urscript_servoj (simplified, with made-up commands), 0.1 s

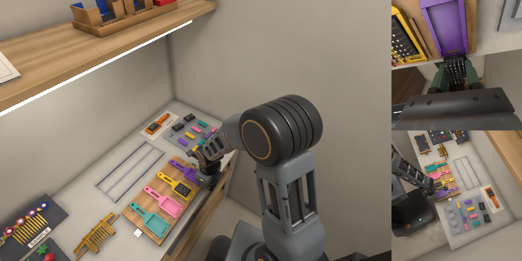R joints 35 24 130 -2 28 -26, 333 -199 57, -2 0 -100, -14 -99 1, 35. Torso joints 493. Base. Camera 210 162 759, 30 -61 -73, -89 -45 1
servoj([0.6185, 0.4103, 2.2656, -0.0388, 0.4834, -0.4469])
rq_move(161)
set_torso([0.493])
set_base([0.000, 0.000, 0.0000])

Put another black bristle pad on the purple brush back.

servoj([0.6184, 0.4247, 2.2660, -0.0398, 0.4675, -0.4449])
rq_move(254)
